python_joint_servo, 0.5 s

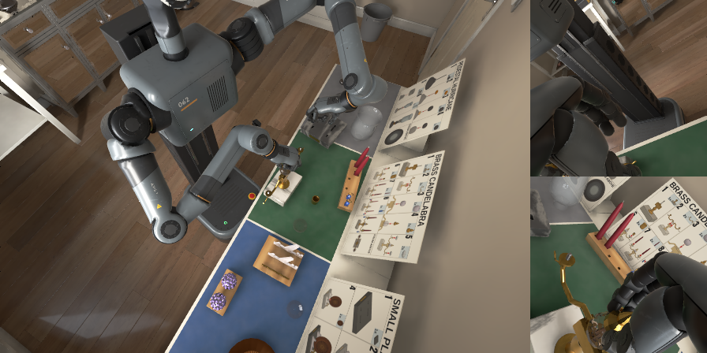R joints 41 30 -69 131 22 -83 53, 378 102 197, -1 2 -100, 73 68 1, 19, tips 16 28 123, 25 63 125, 6 64 124, -13 40 60. L joints 102 94 -106 120 137 -91 -119, 377 302 270, -1 1 -100, 90 43 -1, 45, tips 17 -16 124, 26 -77 125, 6 -78 125, -13 -40 67. Torso joints 686. Base. Camera 626 -284 996, -30 33 -89, 74 67 0
right.servo_j([0.721, 0.517, -1.209, 2.295, 0.375, -1.443, 0.920])
right.gripper.move(0.019)
right.move_thumb(0.016, 0.028, 0.123)
right.move_index(0.025, 0.063, 0.125)
right.move_middle(0.006, 0.064, 0.124)
right.move_ring(-0.013, 0.040, 0.060)
left.servo_j([1.785, 1.637, -1.852, 2.088, 2.387, -1.594, -2.069])
left.gripper.move(0.045)
left.move_thumb(0.017, -0.016, 0.124)
left.move_index(0.026, -0.077, 0.125)
left.move_middle(0.006, -0.078, 0.125)
left.move_ring(-0.013, -0.040, 0.067)
torso.move(0.686)
base.move(0.000, 0.000, 0.000)

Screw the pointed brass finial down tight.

right.servo_j([0.682, 0.290, -1.278, 2.189, 0.088, -1.853, 1.370])
right.gripper.move(0.004)
right.move_thumb(0.018, 0.040, 0.121)
right.move_index(0.024, 0.057, 0.123)
right.move_middle(0.006, 0.059, 0.123)
right.move_ring(-0.013, 0.041, 0.058)
left.servo_j([1.785, 1.638, -1.852, 2.091, 2.387, -1.594, -2.068])
left.gripper.move(0.046)
left.move_index(0.026, -0.078, 0.125)
left.move_ring(-0.013, -0.041, 0.066)
